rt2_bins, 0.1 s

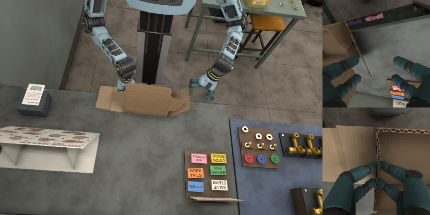R 379 -117 48, 12 0 -99, -1 100 0, 0, tips 19 -2 128, 19 12 128, -19 6 128, -19 -7 128. L 381 235 126, 25 -32 -91, 26 93 -25, 54, tips 18 35 118, 19 -35 118, -19 -35 118, -19 35 118. Base. Camera 946 -26 1062, -45 8 -89, -5 99 12

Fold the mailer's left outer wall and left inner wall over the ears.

0 128 128 128 128 128 128 255 128 128 128 128 128 128 128 128 128 128 128 128 129 132 126 129 129 132 132 128 128 128 128 128 128 128 128 128 128 128 128 128 128 128
